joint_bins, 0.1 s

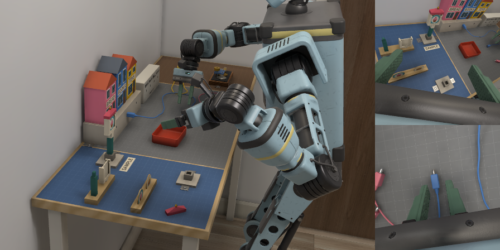R joints 75 46 -77 114 84 -68 -29, 394 -107 58, -1 44 -90, 100 5 2, 27. L joints -22 49 74 119 -67 87 -28, 278 495 273, 68 -54 -50, -56 -82 12, 110. Torso joints 505. Base. Camera 41 1706 836, 16 -89 -43, -98 -21 7

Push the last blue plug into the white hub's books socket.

127 125 126 126 125 128 132 63 128 128 128 128 128 128 128 255 128 128 128 128
